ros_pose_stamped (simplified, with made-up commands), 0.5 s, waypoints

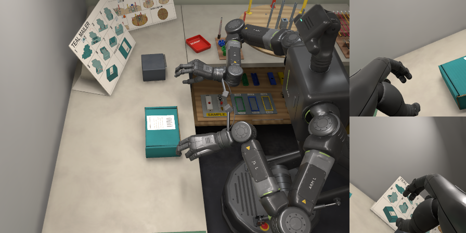R 518 -177 921, 82 -17 -55, 57 7 82, 45, tips 15 17 125, 24 76 126, 6 77 125, -10 40 66, -21 39 60. L 499 209 923, 37 -17 -91, -92 -21 -33, 50, tips 15 -14 124, 24 -79 125, 6 -80 125, -10 -40 66, -22 -39 60. Base. Camera 572 926 1922, -2 -66 -75, -100 0 2
right_pose: {position: {x: 0.5180, y: -0.1771, z: 0.9207}, orientation: {x: 0.630, y: 0.617, z: 0.264, w: 0.391}}
right_gripper: {position: 0.0447}
right_thumb: {thumb_x: 0.0148, thumb_y: 0.0170, thumb_z: 0.1246}
right_index: {index_x: 0.0240, index_y: 0.0762, index_z: 0.1259}
right_middle: {middle_x: 0.0059, middle_y: 0.0772, middle_z: 0.1255}
right_ring: {ring_x: -0.0097, ring_y: 0.0400, ring_z: 0.0659}
right_little: {little_x: -0.0212, little_y: 0.0387, little_z: 0.0597}
left_pose: {position: {x: 0.4987, y: 0.2089, z: 0.9230}, orientation: {x: -0.752, y: 0.626, z: -0.200, w: 0.052}}
left_gripper: {position: 0.0503}
left_thumb: {thumb_x: 0.0150, thumb_y: -0.0141, thumb_z: 0.1244}
left_index: {index_x: 0.0236, index_y: -0.0791, index_z: 0.1253}
left_middle: {middle_x: 0.0063, middle_y: -0.0796, middle_z: 0.1255}
left_ring: {ring_x: -0.0096, ring_y: -0.0401, ring_z: 0.0657}
left_little: {little_x: -0.0216, little_y: -0.0390, little_z: 0.0598}
base: {forward: 0.0000, left: 0.0000, turn_left: 0.000}

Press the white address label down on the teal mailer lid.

finished: true
